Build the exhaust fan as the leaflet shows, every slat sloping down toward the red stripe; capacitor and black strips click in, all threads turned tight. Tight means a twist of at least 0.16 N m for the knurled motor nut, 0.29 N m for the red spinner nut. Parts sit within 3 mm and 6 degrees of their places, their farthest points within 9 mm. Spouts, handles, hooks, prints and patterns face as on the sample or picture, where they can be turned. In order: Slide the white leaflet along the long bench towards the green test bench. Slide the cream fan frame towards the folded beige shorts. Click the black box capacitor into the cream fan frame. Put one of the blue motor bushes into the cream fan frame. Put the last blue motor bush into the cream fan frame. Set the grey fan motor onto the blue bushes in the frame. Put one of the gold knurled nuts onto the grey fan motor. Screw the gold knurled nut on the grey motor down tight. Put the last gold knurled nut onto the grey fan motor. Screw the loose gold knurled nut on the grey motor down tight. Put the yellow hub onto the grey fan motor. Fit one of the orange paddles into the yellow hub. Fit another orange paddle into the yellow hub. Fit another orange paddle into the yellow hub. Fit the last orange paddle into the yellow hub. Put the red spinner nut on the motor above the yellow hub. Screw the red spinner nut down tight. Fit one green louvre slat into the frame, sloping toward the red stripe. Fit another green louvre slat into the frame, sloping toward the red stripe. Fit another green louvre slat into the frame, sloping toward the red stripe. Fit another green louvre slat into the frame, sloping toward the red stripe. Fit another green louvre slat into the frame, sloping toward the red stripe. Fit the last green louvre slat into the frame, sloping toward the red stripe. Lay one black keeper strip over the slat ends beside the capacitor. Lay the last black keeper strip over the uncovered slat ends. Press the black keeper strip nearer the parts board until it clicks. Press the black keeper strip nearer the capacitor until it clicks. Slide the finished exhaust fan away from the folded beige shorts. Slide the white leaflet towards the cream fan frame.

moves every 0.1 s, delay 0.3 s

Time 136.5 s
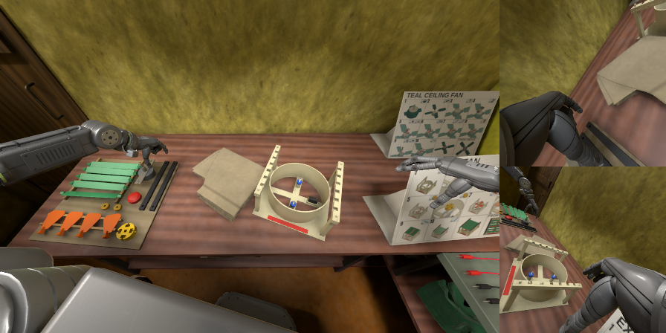C549 R596586307476595517454473585081t513490603i518589604m503590605r489590602l476588586e626561208 L413621362501600500456500410048t513502604i513420606m505463562r492466555l482467550e377556275 E514549

L473513507
L486512503
hold
hold
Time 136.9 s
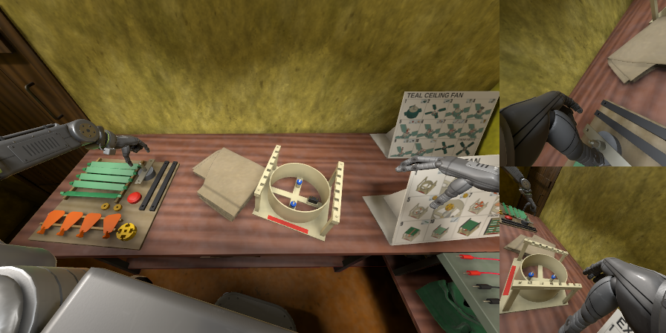C549 R596586307476595517454473585081t513490603i518589604m503590605r489590602l476588586e626561207 L391624368501600499458500409048t512502604i513420606m505463562r492466555l482467550e378556278 E514549

hold
hold
hold
hold
